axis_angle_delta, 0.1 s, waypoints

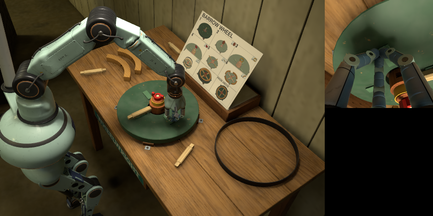R 466 -280 84, 0 1 -100, -50 87 0, 0, tips 0 -7 148, 7 4 148, -6 4 148. Base. Camera -123 -1095 1207, 37 58 -73, 84 -54 0

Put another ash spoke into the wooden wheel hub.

position: -0.4 -1.3 2.8; rotation: -0.42 -0.65 -0.63 9.7; gripper: 4.0; thumb: 0.0 -2.5 -0.1; index: 2.1 1.1 -0.2; middle: -1.9 1.0 -0.2
base: 0.0 0.0 0.0
